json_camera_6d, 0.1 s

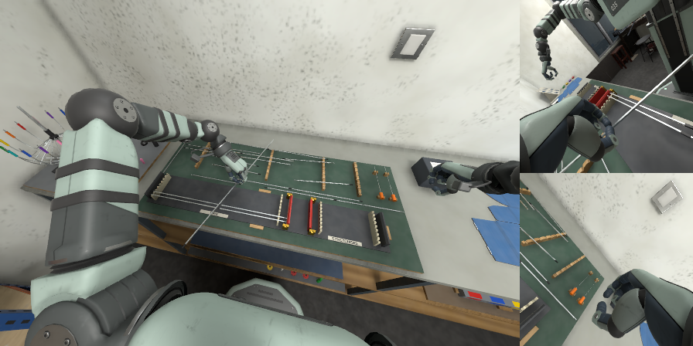R 481 39 485, -1 61 79, 21 -77 60, 3, tips 15 28 90, 15 51 92, 5 37 62, -9 34 56. L -78 34 622, 5 77 64, -88 -27 39, 0, tips 15 -33 91, 16 -44 92, 5 -36 59, -8 -34 52. Base. Head 12 52. Camera 626, 0 -62 -79
{"right": {"position": [0.481, 0.039, 0.485], "rotation": [-0.978, -0.171, 0.116, 0.206, -0.775, 0.598], "gripper": 0.003, "thumb": [0.015, 0.028, 0.090], "index": [0.015, 0.051, 0.092], "middle": [0.005, 0.037, 0.062], "ring": [-0.009, 0.034, 0.056]}, "left": {"position": [-0.078, 0.034, 0.622], "rotation": [-0.474, 0.579, -0.664, -0.880, -0.271, 0.391], "gripper": 0.000, "thumb": [0.015, -0.033, 0.091], "index": [0.016, -0.044, 0.092], "middle": [0.005, -0.036, 0.059], "ring": [-0.008, -0.034, 0.052]}, "base": [0.000, 0.000, 0.000], "head": [0.210, 0.905]}

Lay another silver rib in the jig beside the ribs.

{"right": {"position": [0.481, 0.039, 0.485], "rotation": [-0.978, -0.170, 0.117, 0.206, -0.775, 0.598], "gripper": 0.003, "thumb": [0.015, 0.028, 0.090], "index": [0.015, 0.051, 0.092], "middle": [0.005, 0.037, 0.063], "ring": [-0.009, 0.034, 0.056]}, "left": {"position": [-0.097, 0.040, 0.618], "rotation": [-0.668, 0.461, -0.585, -0.745, -0.423, 0.516], "gripper": 0.001, "thumb": [0.014, -0.035, 0.089], "index": [0.016, -0.043, 0.091], "middle": [0.005, -0.036, 0.059], "ring": [-0.008, -0.034, 0.052]}, "base": [0.000, 0.000, 0.000], "head": [0.210, 0.905]}
